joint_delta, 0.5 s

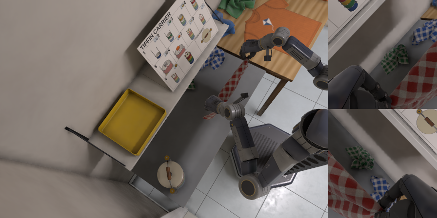R joints -11 1 13 110 10 -76 -16, 444 -171 284, 0 0 -100, 97 26 0, 0, tips 13 39 125, 21 47 125, 8 50 125, -10 43 56, -22 42 51. L joints 72 45 -106 110 24 -62 32, 443 163 283, 0 0 -100, -96 26 0, 0, tips 15 -39 125, 22 -46 124, 8 -49 127, -11 -42 56, -22 -42 51. Torso joints 843. Base. Camera 287 580 1484, 29 -21 -93, -82 -56 -13

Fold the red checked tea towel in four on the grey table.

R502517501484498500496500t504525489i498489496m497489494r499499500l500500500 L479501520483507502496500t502474489i498510496m497513492r500500500l501501501 B491500500
